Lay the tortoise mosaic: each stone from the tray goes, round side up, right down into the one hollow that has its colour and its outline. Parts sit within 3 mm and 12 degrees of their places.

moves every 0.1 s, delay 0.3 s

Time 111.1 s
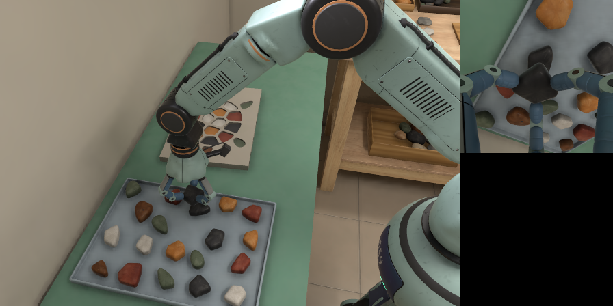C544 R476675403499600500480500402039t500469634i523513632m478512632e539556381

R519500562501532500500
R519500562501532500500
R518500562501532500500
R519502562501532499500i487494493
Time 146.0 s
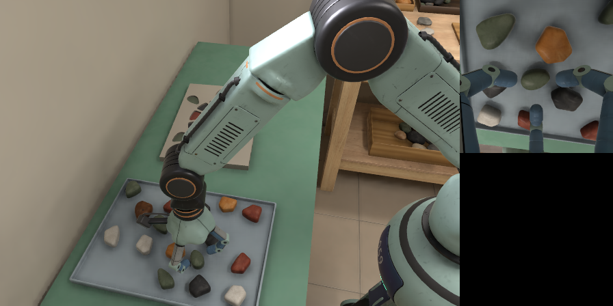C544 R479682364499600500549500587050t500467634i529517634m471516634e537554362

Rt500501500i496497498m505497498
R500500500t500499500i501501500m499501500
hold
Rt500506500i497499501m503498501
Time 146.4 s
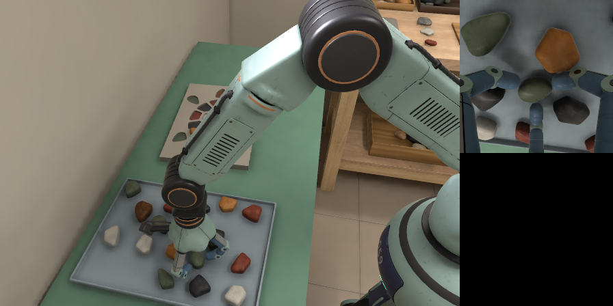C544 R479687364499600500549500587042t500471633i525514632m475514632e535557362

Rt500506500i497498501m503498501
hold
Rt500504500i496497500m504497500
Ri496497500m504497500
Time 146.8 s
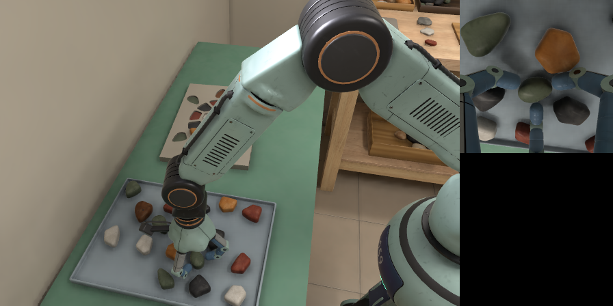C544 R479687364499600500549500587038t500473633i524514632m477514632e535557362

Rt500499500i496498500m504497500
Rt500499499i498499499m502499499
Rt500502498i496498497m505498497
Rt500504497i493497495m507497495
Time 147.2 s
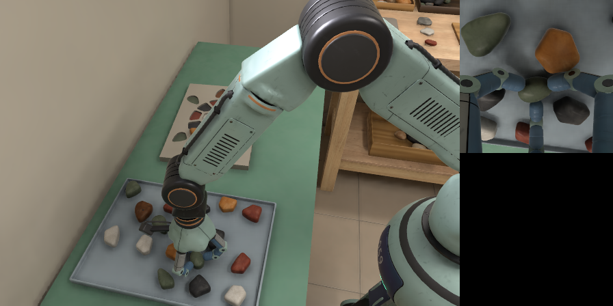C544 R479687364499600500549501587031t500477633i520511633m480512633e535557362

R500499500i493497496
R500498500t500504498
R500494500
R500490500
R500486500
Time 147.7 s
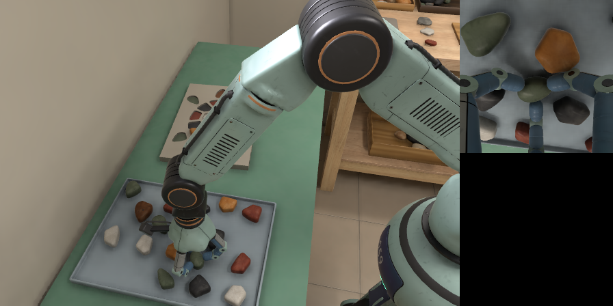C544 R479687364499600500549500587031t500476632i520511633m480511633e535557363

R500484500
R501484503
R501487505
R501493504
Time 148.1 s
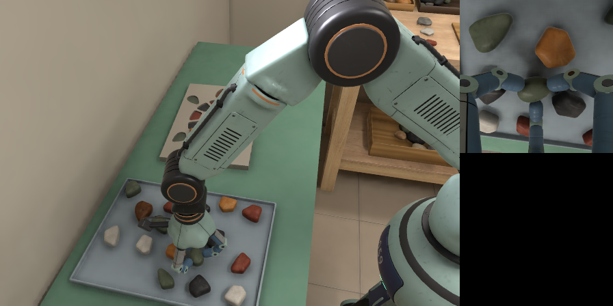C544 R479683364499600500549501587031t500476632i520511633m480511633e537554362

R500497501
hold
hold
R501493504
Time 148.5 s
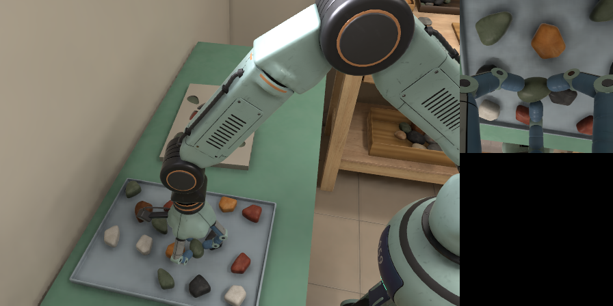C544 R479678366499600500549501587031t500476632i520511633m480511633e539551363

R503487510500499500500
R506489524500498500500
R510494540500498499500
R513498554500497499500
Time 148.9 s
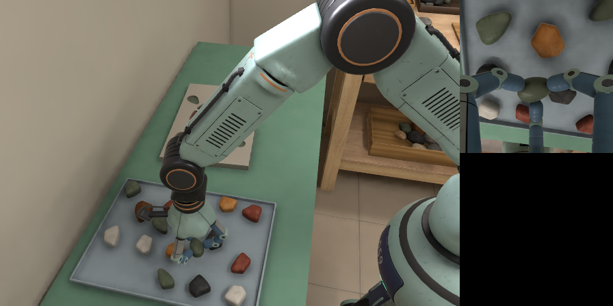C544 R479677366499600500549500587031t500476632i520511633m480511633e540550363

R515499561500496500500
R516500563500496500500
R516500564501496500500
R516500564501496500500
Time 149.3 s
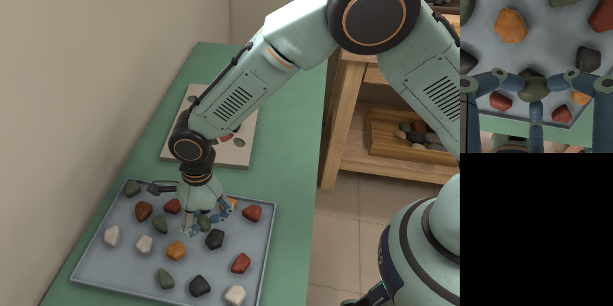C544 R483673379500600500546500589031t500476632i520511633m480511633e543548371

R516499565500496500500
R516500564500497500500
R516500564501497500500
R516501564501496500500
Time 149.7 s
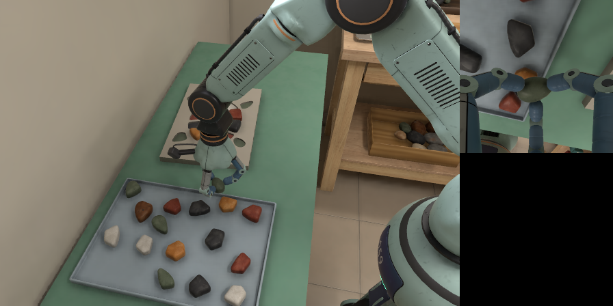C544 R491673410499600500540501592031t500476632i520511633m480511633e547548385

R516503563501496499500
R514507557501497499500
R511510546501497500500
R507510530
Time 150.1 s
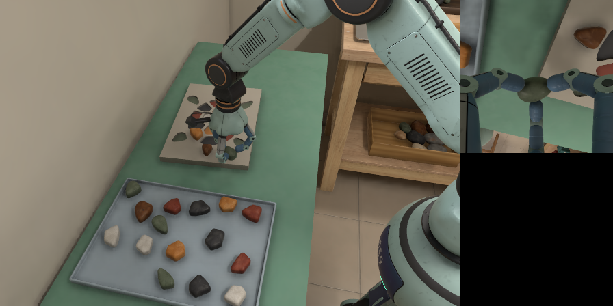C544 R498673438499600499535501594031t500476632i520511633m480511632e551552399

R503508515
R501505505m506496497
hold
hold
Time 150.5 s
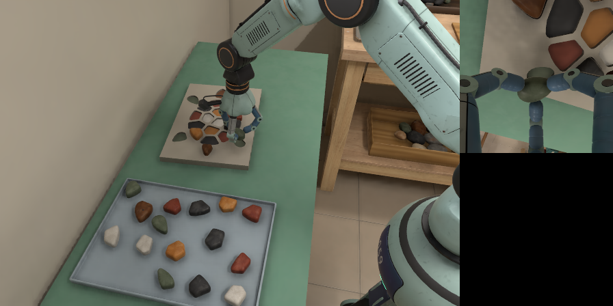C544 R504677458500600499531501595031t500476632i520511633m480511632e552560410

hold
R499509500
R499517500500499500500
R499517500
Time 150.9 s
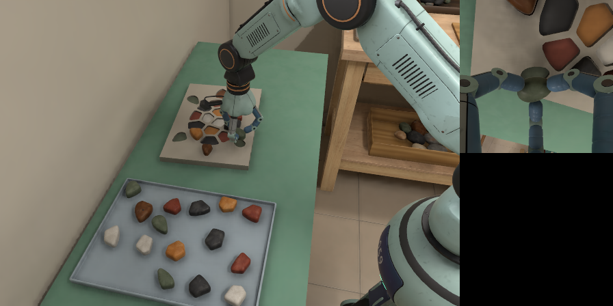C544 R504678459500600500531500595031t500476632i520511633m480511633e552561411

R499511500
R500507500
R500504500
hold
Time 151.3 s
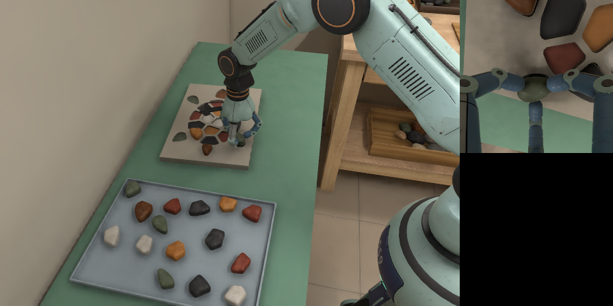C544 R504684459500600500530500595031t500476632i519511633m480511633e551564412

hold
R500501500i496497497m505498497
Rt500501499i499499499m502499499
Rt500499500i501501500m499500500
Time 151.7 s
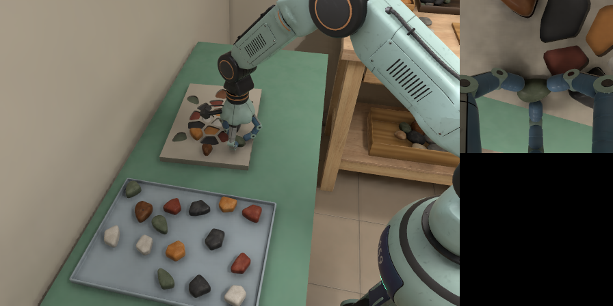C544 R504686459500600500530500595031t500476632i519511633m479511633e550565413

R500500500t500496500i503502500m497501500
R500497500t500495500i504502500m496502500
R500494500t500497500
R500487498i502501500m498502500
R498481493500499500500
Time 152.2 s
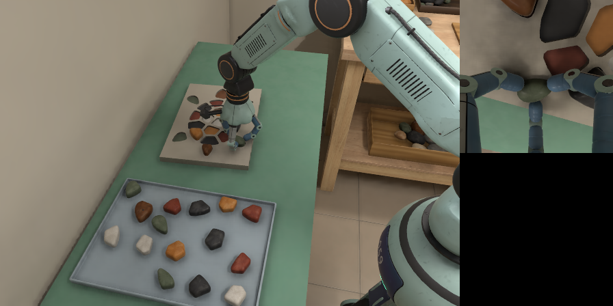C544 R504686459500600500530500595033t500475632i520512632m479511633e550565413

R493480480500496500500i501501500
R488484465500493500500
R482488449500490500500
R478492439500488500500
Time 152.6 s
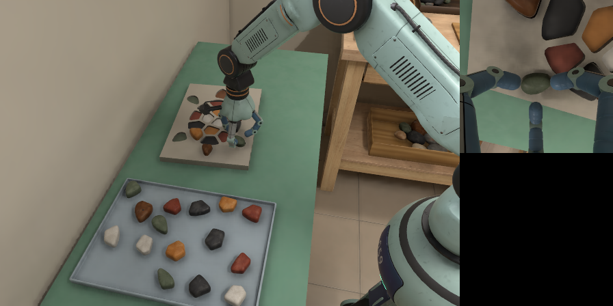C544 R503681458499600500530500596040t500471632i524513632m476513633e551562411

R477495434500487499500
R477498434499487499500
R477500434499487500500
R477501435499487500500
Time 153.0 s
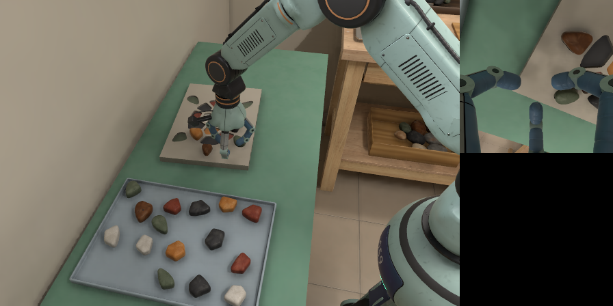C544 R496675438499600501516499599040t500472632i524514633m475514633e549554399

R476500434499487500500
R476500434499487500500
R477500435500487500500
R477500434500487501500
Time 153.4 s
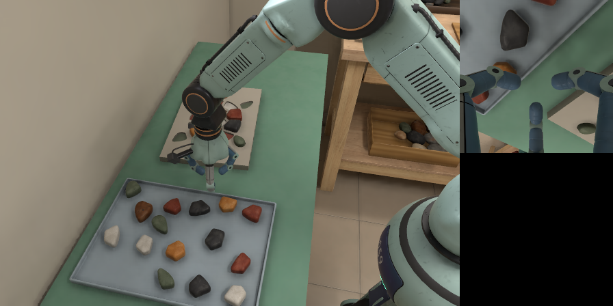C544 R487675413500600501499499600040t500472632i524514633m475514633e544552384

R477503434499487501500
R477506436499487500500
R479511442499488500500
R482514450499490500500
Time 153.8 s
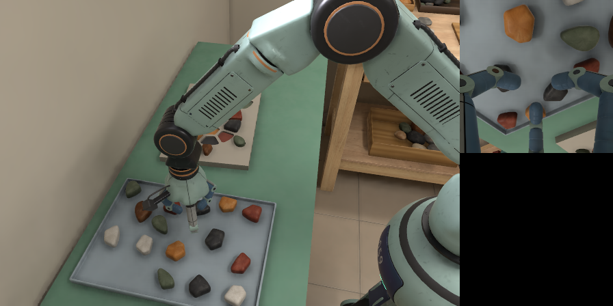C544 R476675384500600501479499598040t500472632i524514633m475514633e539553370

R488513468499494500500
R494510484499497501500
R498505494
R500502499
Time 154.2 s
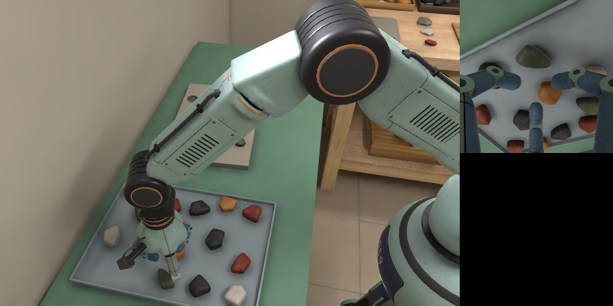C544 R465679355500600501460499592040t500472632i524514633m475514633e532560357

R500501501500500500500
hold
R500501500
R500507500
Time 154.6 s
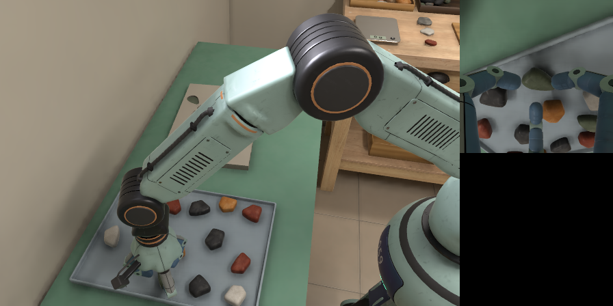C544 R464681351499600500458500591040t500472632i524514633m475514633e531562355

R500514500
R500514500500501500500
R500510500
hold
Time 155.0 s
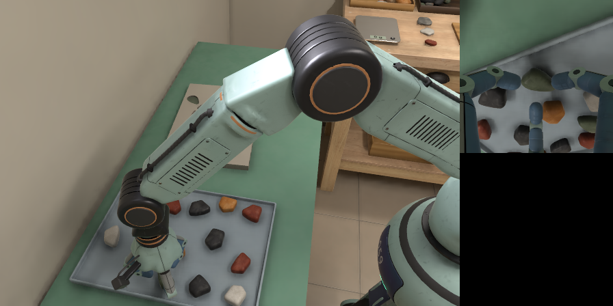C544 R464683351499600500458499591040t500472632i524514633m475514633e530563355

hold
hold
hold
Rt500505501i496498500m505498500
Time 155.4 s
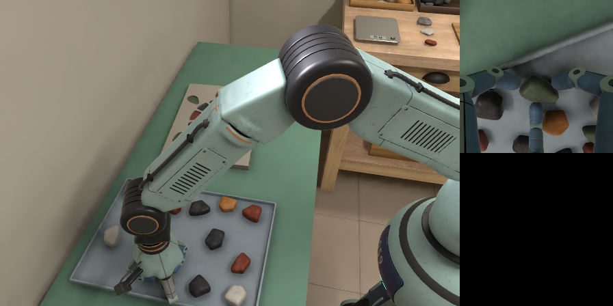C544 R464687351500600500458500591040t500472632i524514633m475514633e529566355

hold
Rt500505500i496498500
Rt500504500i496497500m504497500
Ri496497500m504497500
Rt500503500i496497500m504497500
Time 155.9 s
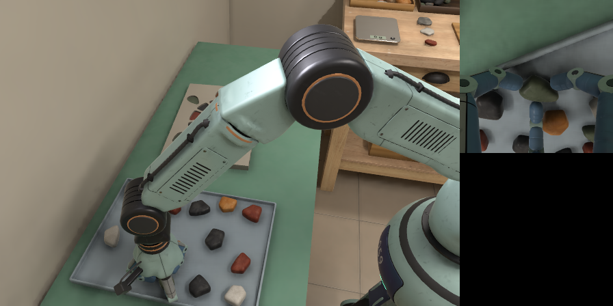C544 R464687351499600500458499591034t500475633i522513633m478513633e529566355

Rt500498500i496498500m501500500
Rt500500498i497499498m503499498
R500501500t500503497i495498496m506497496
Rt500505497i493497495m508496495
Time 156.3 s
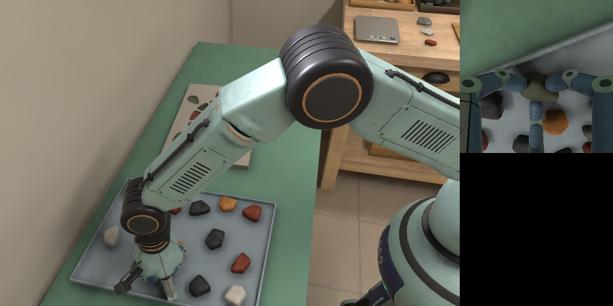C544 R464687351499600500458499591027t500478633i518510633m481510634e529566355

hold
Rt500504498
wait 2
Ri493497496
R500499500
R500498500
R500494500
R500490500
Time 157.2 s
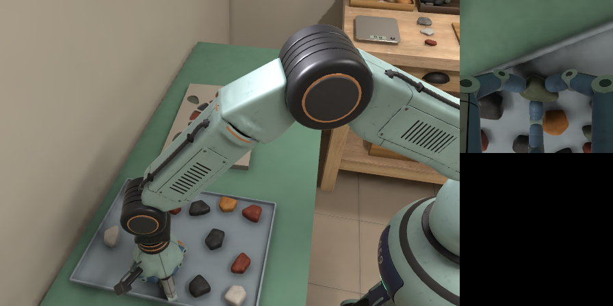C544 R464687351500600500458500591027t500478632i518510633m482510633e529566355

R500486500
R500484501
R501484503
R502487505
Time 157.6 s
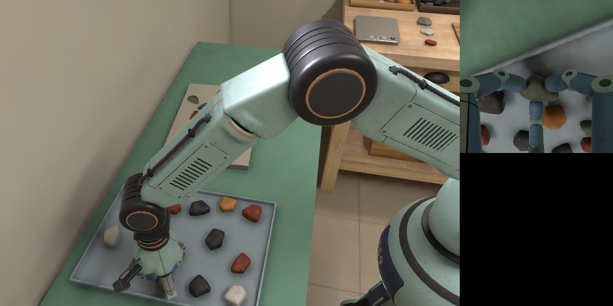C544 R464684351499600500458499591027t500478632i519510633m482510633e530564355

R501492504
hold
hold
hold
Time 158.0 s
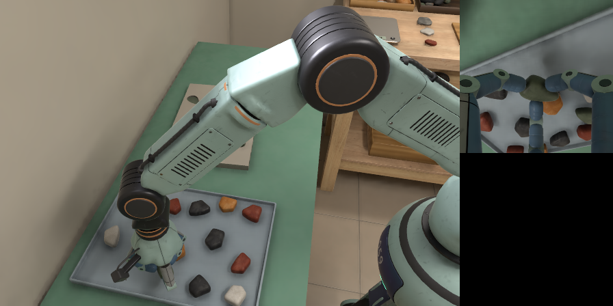C544 R464678352499600500458499591027t500478632i519510633m482510633e532560356

R502493504500501500500
R504487510500503500500
R507488525500507500500
R511494541500511499500
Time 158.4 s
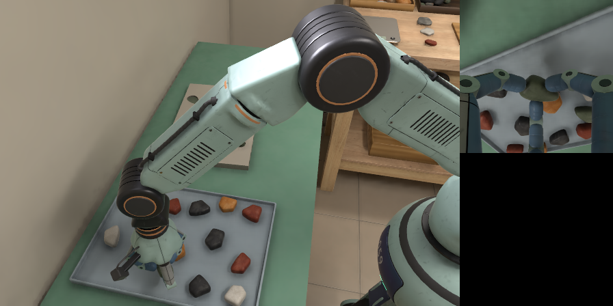C544 R464678353500600500458500591027t500478632i519510633m482510633e532560356

R515498554500515499500
R518499561500517500500
R519499564500518500500
R519499565501519500500
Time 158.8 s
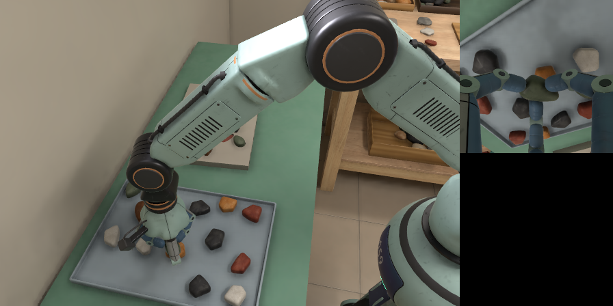C544 R468673366500600500470500595027t500478632i519509633m482510633e535556362

R519500566501519500500i492498496m507496496
R519500565501518500500
R519500565501518500500
R518500564501518500500
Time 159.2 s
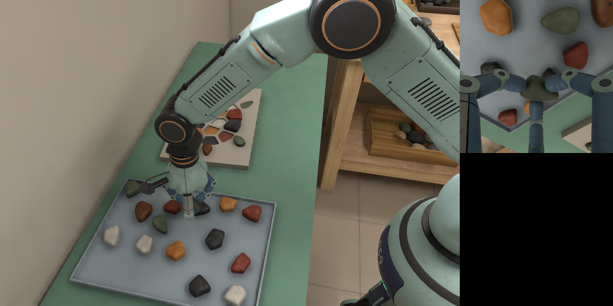C544 R476673390500600500494500600027t500478632i519509633m482510633e540553375

R518500564500519499500
R519500565500519499500
R518500565501518500500
R518500566501518500500
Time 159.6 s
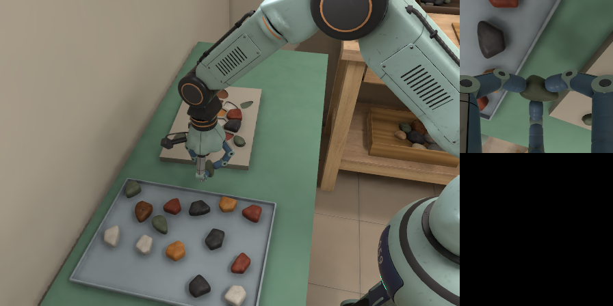C544 R484673418499600500521500598027t500478632i518510633m482510633e544553389

R519500565501519500500
R519500565501519500500
R518500565501518500500
R518500565501518500500
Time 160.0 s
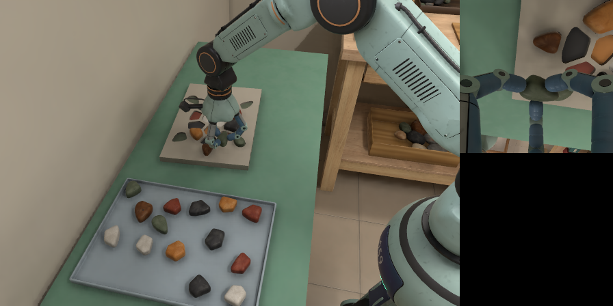C544 R493673447500600500548500588027t500478632i518510633m482510633e548559403

R519501565501519500500
R518503564501518500500
R516507557501516500500
R514510548501513500500
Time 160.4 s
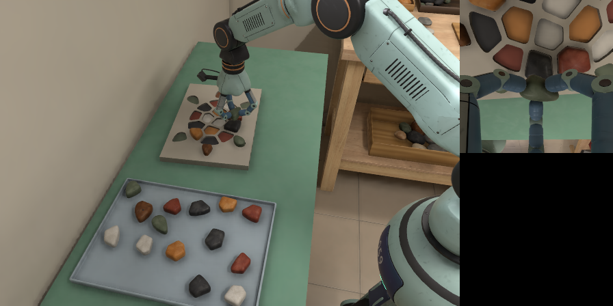C544 R503673478500600500573500569027t500478632i518510633m482510633e553568418

R509510531502509500500
R504509516501505500500
R500505506
R500502501501500500500
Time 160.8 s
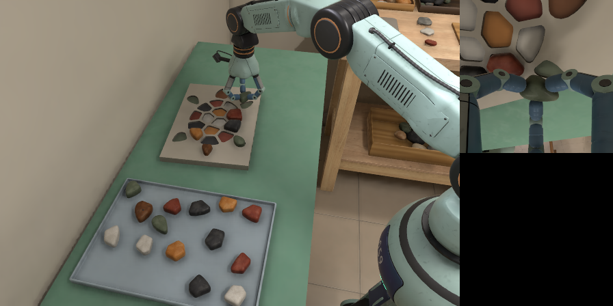C544 R510677501500600500586500551027t500478632i518510633m482510633e557587431

R500500500i492499497
hold
hold
hold
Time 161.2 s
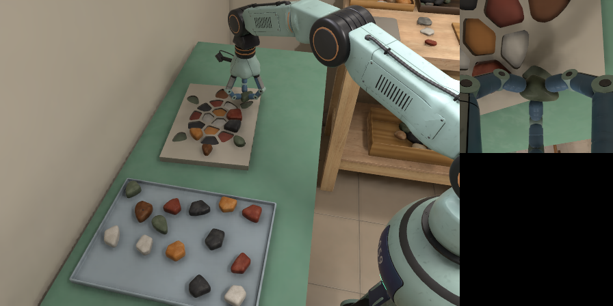C544 R510678504500600501588499548027t500478632i518510633m482510633e557592434

hold
R500508500
R500516501500501500500
R500517501
R500512500
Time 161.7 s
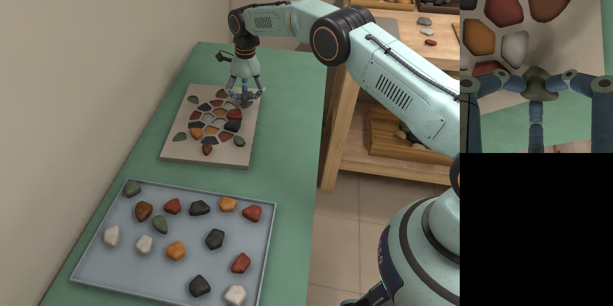C544 R510678504500600501587499548027t500478632i518510633m481510633e557592434

R500507500501500500500
R500504500
hold
hold
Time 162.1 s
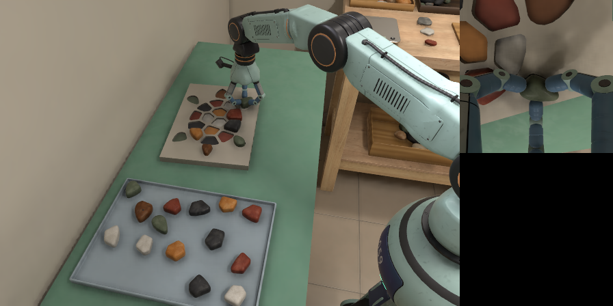C544 R510685504500600501588499548027t500478632i518510633m481510633e557596434

hold
R500501500t500503499i495499497m506497496
Rt500501500i498500499m502499499
Rt500499500i501501500m499501500
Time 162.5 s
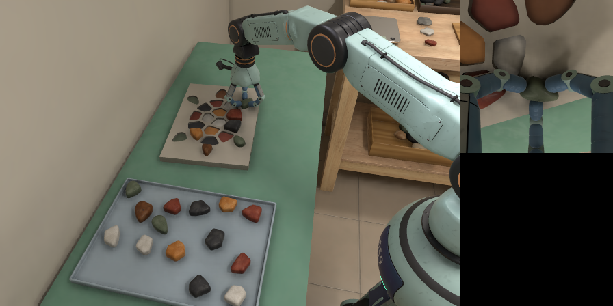C544 R510686504500600502588499548027t500478632i518510633m481510633e557596434

R500499500t500496500i503502500m497502500
R500497500t500494500i505503500m495503500
R500494499t500491501i510505500m491505500
R500487497
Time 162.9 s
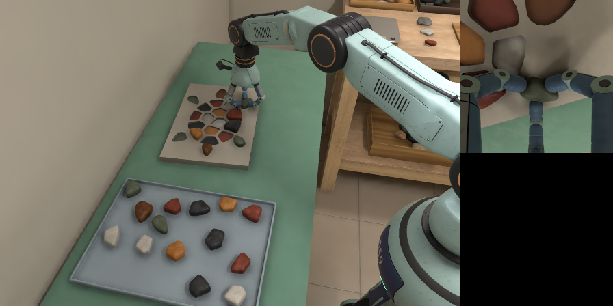C544 R510686504500600502588499548027t500478632i518510633m481511633e557596434

R500480494500497500500t500496500m496503499
R500478481499492500500i502501500
R500481465499486500500
R501485449500480500500
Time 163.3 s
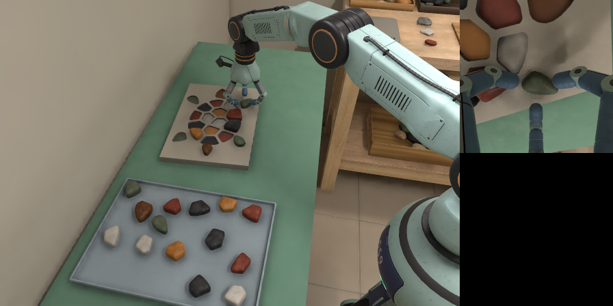C544 R510682503500600502588499548046t500469633i527515633m473515633e557593434

R502488439500475499500
R502492433499473499500
R502495432498473499500
R501498433499473499500
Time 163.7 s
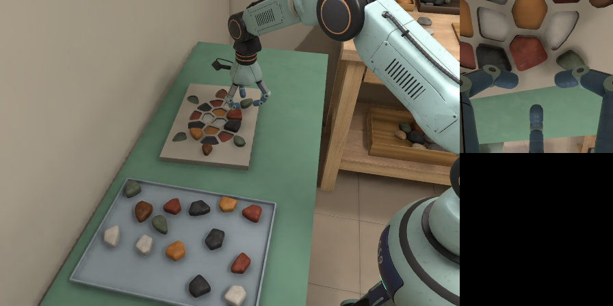C544 R510674486500600502573499568048t500468632i528516633m473516632e557574425

R501500433499473500500
R501500432498473500500
R501500433498473499500
R501500434499473499500
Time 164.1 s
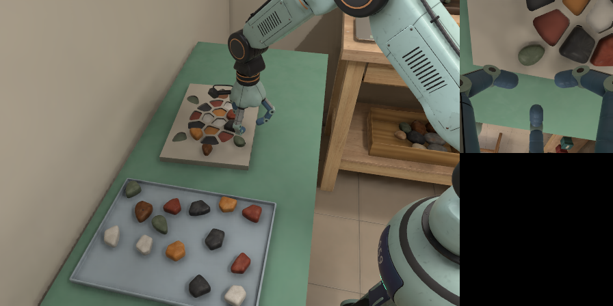C544 R510672457500600502540498591048t500468632i528516633m473516632e557555410

R501501433499472500500
R501504433499472500500
R502507435499474499500
R501512441499477499500
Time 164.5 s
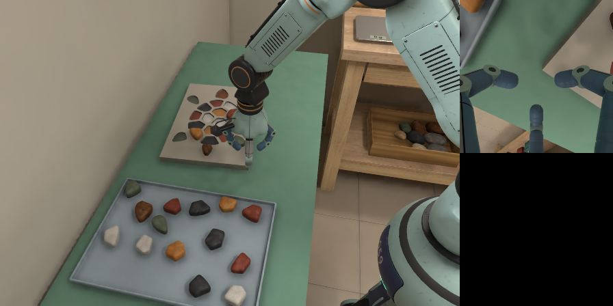C544 R510672428500600502500498600048t500468632i528516633m473516632e557545395

R500514452499481500500
R500513469498487500500
R500509484498493500500
R500505495
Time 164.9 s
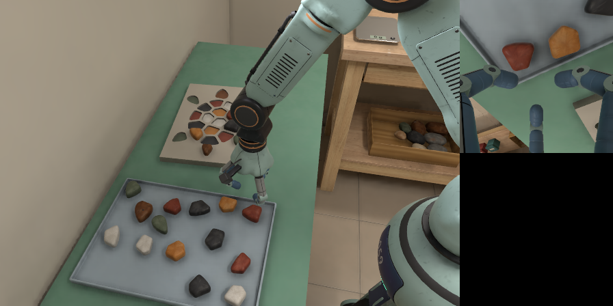C544 R511676401500600502464499593048t500468632i528516633m473516632e555540382

hold
R500500500500500500500
hold
hold
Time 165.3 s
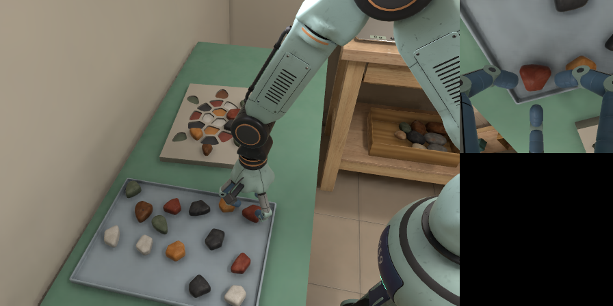C544 R511679395500600500455500589048t500468632i528516633m473516632e553542378

R501504500t500498503i504503505m496502506
R502509500t500495506
R501514500
R500516500
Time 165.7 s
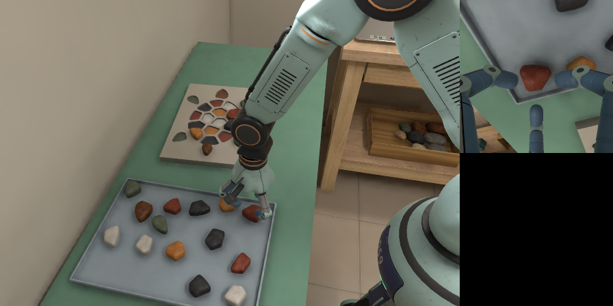C544 R511679395500600500455500589048t500468632i528516633m472516632e552542378

R500513500
R500509500
R500504500
hold
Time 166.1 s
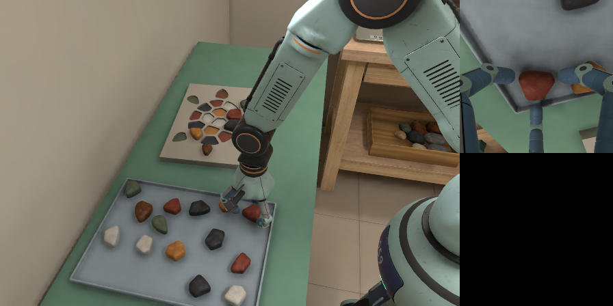C544 R511685394500600500455500589057t500464638i532519638m468518638e549545380

hold
Rt500505496i495497495m504498495
Rt500506494m504498494
Rm504498495
Rt500501498i496498498m503498498
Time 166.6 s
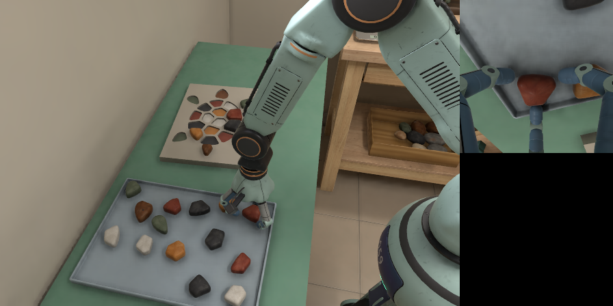C544 R511687394500600500455500589057t500463638i532519638m469518638e548546380

Ri496498499m504498499
Rt500501500i496498499m504498500
Rt500497503i495497500m502499500
Rt500500502i497498499m503498499
